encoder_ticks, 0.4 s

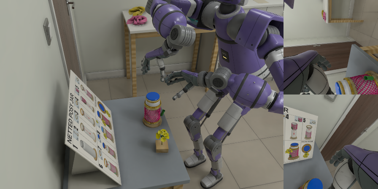R joints 134 -4 -99 80 87 -115 147, 493 49 1044, 3 0 -100, 37 -93 1, 77, tips 15 1 125, 22 92 126, 4 93 126, -13 93 122. L joints 44 64 -35 141 64 -34 -68, 412 78 959, 78 -29 -55, 31 95 -6, 90, tips 15 6 125, 21 -99 125, 4 -99 125, -12 -99 122. Torso joints 413. Camera 933 779 1588, -37 -70 -60, -88 47 0
3577,1997,924,2954,3042,737,3718,77,15,1,125,22,92,126,4,93,126,-13,93,122,2553,2780,1655,3652,2781,1666,1278,90,15,6,125,21,-99,125,4,-99,125,-12,-99,122,413

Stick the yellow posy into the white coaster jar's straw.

3574,1997,923,2955,3040,740,3720,77,14,0,125,22,93,126,4,93,126,-13,93,122,2557,2778,1651,3649,2786,1661,1278,89,15,6,125,21,-99,126,4,-99,125,-12,-99,122,414
